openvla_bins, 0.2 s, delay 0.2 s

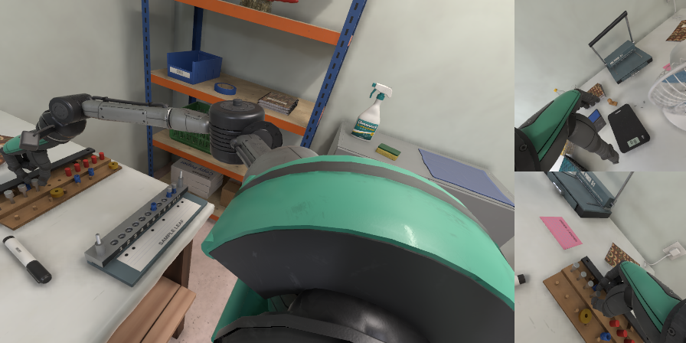R -509 18 545, -26 80 54, -96 -20 -17, 5, tips 15 32 124, 16 60 126, 6 44 74, -10 40 66, -21 39 59. L -480 97 -161, -22 81 55, 93 35 -15, 96, tips 15 12 123, 21 -106 124, 4 -106 125, -13 -107 122, -28 -104 102. Base. Head -72 30. Camera 1225, 22 -81 -55

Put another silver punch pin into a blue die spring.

129 124 125 128 128 128 0 128 130 127 128 126 126 128 128 126 128 128 127 128 128 128 128 128 128 128 128 128 255 128 128 128 128 128 128 128 128 128 128 128 128 128 128 128 128 128 128 128 128
